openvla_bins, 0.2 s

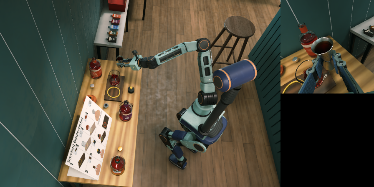R -143 -225 1702, -78 -8 62, 45 -76 47, 26. Base. Camera 2330, 7 -54 -84

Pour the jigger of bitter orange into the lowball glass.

121 138 122 130 129 127 0 128 128 128
